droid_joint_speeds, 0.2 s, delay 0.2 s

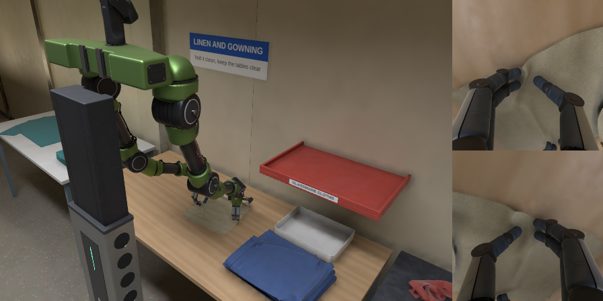R joints -12 17 48 28 -31 138, 572 -91 17, -1 0 -100, -83 -56 1, 18, tips 0 -18 146, 12 17 146, -12 17 146. L joints -8 10 59 16 -30 156, 547 142 17, 0 0 -100, 94 -35 0, 19, tips 0 18 145, 12 -19 146, -12 -18 146. Torso joints 804. Base. Camera -600 -1007 1107, 69 58 -43, 65 -76 1

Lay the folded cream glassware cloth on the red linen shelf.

[-0.01, -0.01, 0.03, -0.02, -0.01, 0.03, 0.96, 0.000, 0.011, 0.001, 0.000, -0.011, 0.000, 0.000, -0.013, 0.000, -0.02, 0.00, 0.00, -0.02, 0.01, 0.03, 0.95, 0.000, -0.013, 0.000, 0.000, 0.007, 0.005, 0.000, 0.011, -0.001, 0.000, 0.000, 0.000, 0.00]
